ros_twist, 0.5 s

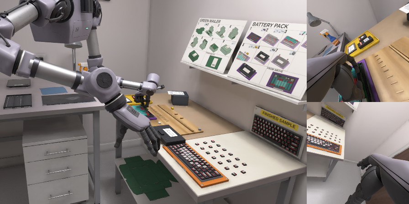R 419 -479 215, 0 0 -100, 100 0 0, 96, tips 15 -12 123, 26 105 124, 5 106 125, -16 106 122, -40 102 103. L 335 362 44, -1 2 -100, 64 -77 -2, 13, tips 15 -26 109, 22 -63 110, 5 -45 64, -12 -42 57, -28 -40 52. Base. Camera 517 -1169 593, -7 95 -32, 99 10 6

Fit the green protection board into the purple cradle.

right_twist: {linear: {x: 0.000, y: 0.000, z: 0.000}, angular: {x: 0.00, y: 0.00, z: 0.00}}
right_gripper: {position: 0.096}
right_thumb: {thumb_x: 0.000, thumb_y: 0.000, thumb_z: 0.000}
right_index: {index_x: 0.000, index_y: 0.000, index_z: 0.000}
right_middle: {middle_x: 0.000, middle_y: 0.000, middle_z: 0.000}
right_ring: {ring_x: 0.000, ring_y: 0.000, ring_z: 0.000}
right_little: {little_x: 0.000, little_y: 0.000, little_z: 0.000}
left_twist: {linear: {x: -0.002, y: 0.002, z: -0.027}, angular: {x: 0.01, y: -0.03, z: -0.02}}
left_gripper: {position: 0.000}
left_thumb: {thumb_x: 0.000, thumb_y: 0.000, thumb_z: 0.000}
left_index: {index_x: 0.000, index_y: 0.000, index_z: 0.000}
left_middle: {middle_x: 0.000, middle_y: 0.000, middle_z: 0.000}
left_ring: {ring_x: 0.000, ring_y: 0.000, ring_z: 0.000}
left_little: {little_x: 0.000, little_y: 0.000, little_z: 0.000}
cmd_vel: {linear: {x: 0.000, y: 0.000}, angular: {z: 0.000}}
